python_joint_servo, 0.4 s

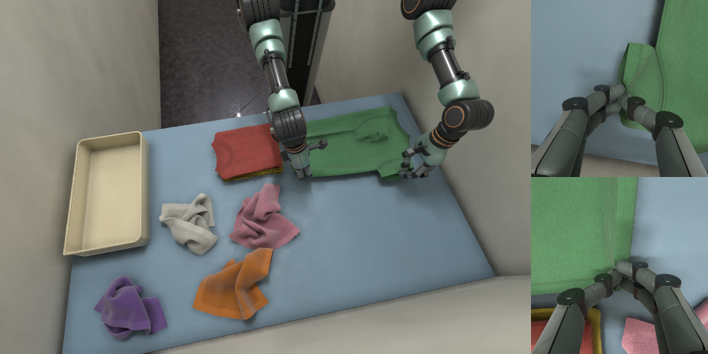R joints 4 -7 76 8 -73 -4, 456 -125 46, 12 25 -96, 99 3 13, 0, tips 0 -5 146, 12 5 147, -12 6 147. L joints 17 -4 66 4 -76 2, 526 176 68, 11 -13 -99, -99 -5 -10, 0, tips 0 6 146, 12 -2 148, -12 -5 146. Torso joints 881. Base. Camera 758 -306 760, -39 8 -92, 19 98 0
right.servo_j([0.067, -0.127, 1.329, 0.132, -1.275, -0.072])
right.gripper.move(0.000)
right.move_thumb(0.000, -0.005, 0.146)
right.move_index(0.012, 0.005, 0.147)
right.move_middle(-0.012, 0.006, 0.147)
left.servo_j([0.290, -0.065, 1.145, 0.070, -1.321, 0.040])
left.gripper.move(0.000)
left.move_thumb(0.000, 0.006, 0.146)
left.move_index(0.012, -0.002, 0.148)
left.move_middle(-0.012, -0.005, 0.146)
torso.move(0.881)
base.move(0.000, 0.000, 0.000)

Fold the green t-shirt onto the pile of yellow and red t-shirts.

right.servo_j([0.053, -0.127, 1.350, 0.137, -1.270, -0.077])
right.move_thumb(0.000, 0.011, 0.138)
right.move_index(0.012, -0.007, 0.141)
right.move_middle(-0.012, -0.006, 0.142)
left.servo_j([0.264, -0.063, 1.193, 0.077, -1.333, 0.037])
left.move_thumb(0.000, -0.024, 0.125)
left.move_index(0.012, 0.023, 0.132)
left.move_middle(-0.012, 0.018, 0.134)
